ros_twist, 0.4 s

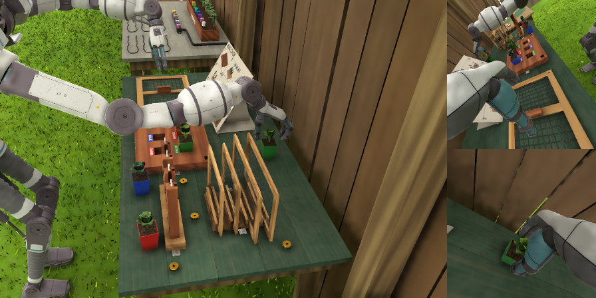R 1041 -165 102, -1 1 -100, 100 -6 -1, 80, tips 21 8 153, 34 108 154, 9 109 154. L 642 454 175, 0 0 -100, -17 98 0, 119, tips 22 14 152, 30 -130 154, 6 -130 154. Base. Camera 570 -1377 939, 18 79 -58, 98 -20 3

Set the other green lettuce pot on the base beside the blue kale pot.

right_twist: {linear: {x: -0.001, y: -0.001, z: -0.091}, angular: {x: 0.00, y: 0.00, z: 0.00}}
right_gripper: {position: 0.080}
right_thumb: {thumb_x: 0.000, thumb_y: 0.000, thumb_z: 0.000}
right_index: {index_x: 0.000, index_y: 0.000, index_z: 0.000}
right_middle: {middle_x: 0.000, middle_y: 0.000, middle_z: 0.000}
left_twist: {linear: {x: 0.000, y: 0.000, z: 0.000}, angular: {x: 0.00, y: 0.00, z: 0.00}}
left_gripper: {position: 0.119}
left_thumb: {thumb_x: 0.000, thumb_y: 0.000, thumb_z: 0.000}
left_index: {index_x: 0.000, index_y: 0.000, index_z: 0.000}
left_middle: {middle_x: 0.000, middle_y: 0.000, middle_z: 0.000}
cmd_vel: {linear: {x: 0.000, y: 0.000}, angular: {z: 0.000}}
